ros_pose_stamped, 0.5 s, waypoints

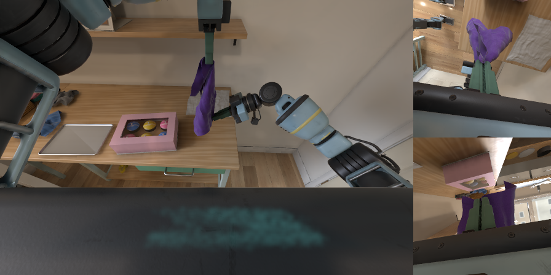R 495 -36 189, 1 87 -49, -100 0 -1, 2. L 492 -7 410, -1 -1 -100, 100 1 -1, 2. Base. Head 0 52. Camera 89 0 574, 62 0 -79, 0 -100 0
right_pose: {position: {x: 0.4954, y: -0.0364, z: 0.1885}, orientation: {x: -0.611, y: 0.611, z: 0.354, w: 0.359}}
right_gripper: {position: 0.0020}
left_pose: {position: {x: 0.4917, y: -0.0067, z: 0.4105}, orientation: {x: 0.705, y: 0.709, z: -0.005, w: 0.000}}
left_gripper: {position: 0.0020}
base: {forward: 0.0000, left: 0.0000, turn_left: 0.000}
head: {pan: 0.000, tilt: 0.908}

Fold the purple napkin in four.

right_pose: {position: {x: 0.4954, y: -0.0317, z: 0.1856}, orientation: {x: -0.611, y: 0.611, z: 0.353, w: 0.358}}
right_gripper: {position: 0.0249}
left_pose: {position: {x: 0.4917, y: -0.0068, z: 0.4111}, orientation: {x: 0.705, y: 0.709, z: -0.005, w: 0.000}}
left_gripper: {position: 0.0012}
head: {pan: -0.001, tilt: 0.908}
